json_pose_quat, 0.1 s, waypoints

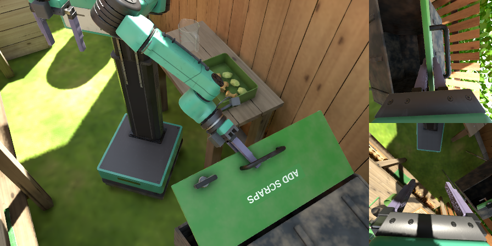R 328 39 1262, 0 0 -100, 0 100 0, 80. L 426 582 1059, 34 82 -47, 35 35 87, 12. Camera 849 510 1756, -58 -16 -80, -27 96 0
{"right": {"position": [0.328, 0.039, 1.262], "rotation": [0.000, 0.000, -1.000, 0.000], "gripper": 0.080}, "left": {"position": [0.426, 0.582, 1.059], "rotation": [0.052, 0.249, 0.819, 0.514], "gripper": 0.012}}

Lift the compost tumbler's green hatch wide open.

{"right": {"position": [0.329, 0.041, 1.262]}, "left": {"position": [0.421, 0.579, 1.061], "rotation": [0.047, 0.253, 0.826, 0.501], "gripper": 0.000}}
